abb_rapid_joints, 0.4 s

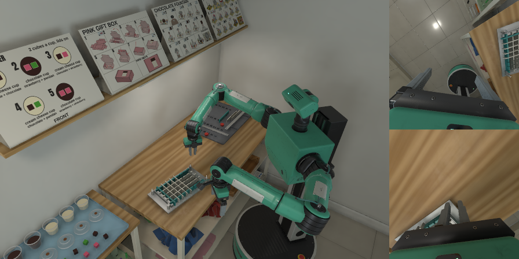R joints 101 58 -108 108 -87 79 -43, 551 -312 105, -1 1 -100, -100 -5 1, 19. L joints 117 48 -100 96 -71 98 -132, 587 274 320, 0 0 -100, 0 -100 0, 110. Torso joints 565. Base. Camera 917 1061 1329, -21 -78 -59, -97 25 2
T_ROB_R: MoveAbsJ [100.9,57.6,-108.4,108.4,-86.9,79.3,-43.1], vmax, fine, tool0;
T_ROB_R: g_MoveTo 19.0;
T_ROB_L: MoveAbsJ [117.0,47.8,-100.0,95.9,-71.0,98.2,-132.0], vmax, fine, tool0;
T_ROB_L: g_MoveTo 110.0;
Set_torso [564.8];
Set_base [0.0,0.0,0.0];

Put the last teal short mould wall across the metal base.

T_ROB_R: MoveAbsJ [105.0,72.7,-111.8,116.5,-88.8,81.5,-41.6], vmax, fine, tool0;
T_ROB_L: MoveAbsJ [117.2,47.6,-99.9,95.7,-70.9,98.5,-132.1], vmax, fine, tool0;
Set_torso [561.8];
Set_base [0.0,-0.1,0.0];
